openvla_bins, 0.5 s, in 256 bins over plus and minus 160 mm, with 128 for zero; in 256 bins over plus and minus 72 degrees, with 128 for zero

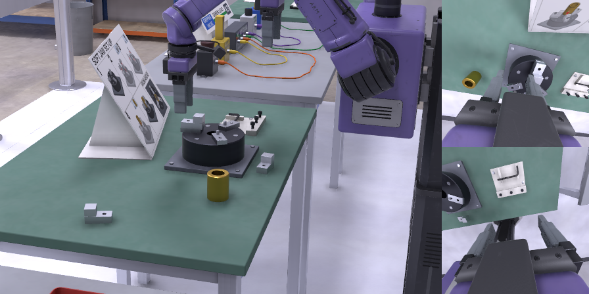R 140 -301 2017, -1 93 36, 27 -34 90, 94. L -91 -104 1771, 0 93 37, 21 -36 91, 50. Base. Camera 708, 1 -93 -36

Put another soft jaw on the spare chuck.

128 128 128 128 128 128 255 83 170 62 127 120 125 135 128 128 128
